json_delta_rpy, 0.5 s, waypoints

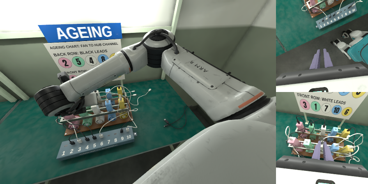R 542 -1 204, 63 -19 -75, -29 -96 0, 11. L 329 291 340, 0 0 -100, -56 -83 0, 14. Base. Head -31 42. Camera 141 -43 566, 63 -39 -67, -52 -85 0

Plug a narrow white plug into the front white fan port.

{"right": {"position": {"x": 1.9, "y": -0.9, "z": -8.5}, "rotation": {"roll": 0.0, "pitch": 0.0, "yaw": -0.1}, "grip": 0.00}, "left": {"position": {"x": 0.0, "y": 0.1, "z": 0.0}}, "base": {"forward": -0.1, "left": 0.0, "turn_left": 0.0}, "head": {"pan": -0.1, "tilt": 0.0}}
